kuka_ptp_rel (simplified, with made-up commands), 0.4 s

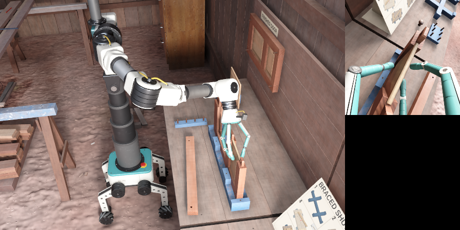R joints 88 68 -108 101 56 -89 -142, 540 -593 971, 3 -55 -83, -100 -4 -1, 42, tips 0 -30 199, 22 14 199, -22 14 199. Torso joints 441. Base. Camera 254 -1545 1972, 3 79 -62, 100 -8 -5

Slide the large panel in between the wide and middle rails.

PTP_REL {A1 2.75, A2 0.85, A3 2.11, A4 3.20, A5 1.66, A6 -4.46, A7 0.16}
GRIP(43.1)
SET_thumb({thumb_x 0.0, thumb_y 0.9, thumb_z -0.3})
SET_middle({middle_x -0.9, middle_y -0.4, middle_z 0.8})
